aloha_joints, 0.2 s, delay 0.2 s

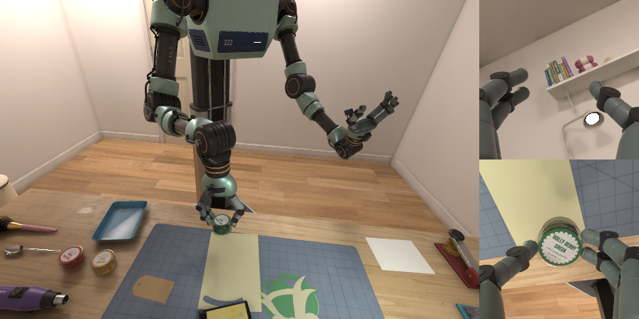R joints 7 19 92 20 -94 146, 478 -345 98, 9 1 -100, -81 -57 -8, 46, tips 0 -32 145, 12 32 146, -12 32 146. L joints 29 -5 37 150 -91 -80, 602 74 379, 32 -46 83, -40 -86 -32, 67, tips 0 43 146, 12 -42 147, -12 -42 147. Torso joints 818. Camera 828 -587 542, -66 55 -51, 62 78 4
[0.501, -0.094, 0.647, 2.609, -1.583, -1.405, 0.53, 0.000, 0.043, 0.146, 0.012, -0.042, 0.147, -0.012, -0.042, 0.147, 0.126, 0.328, 1.609, 0.341, -1.638, 2.543, 0.37, 0.000, -0.032, 0.145, 0.012, 0.032, 0.146, -0.012, 0.032, 0.146, 0.818]

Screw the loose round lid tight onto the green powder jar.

[0.501, -0.094, 0.647, 2.610, -1.583, -1.405, 0.54, 0.000, 0.043, 0.146, 0.012, -0.042, 0.147, -0.012, -0.042, 0.147, 0.120, 0.330, 1.465, 0.335, -1.589, 2.544, 0.25, 0.000, -0.001, 0.134, 0.012, 0.006, 0.139, -0.012, 0.005, 0.138, 0.818]
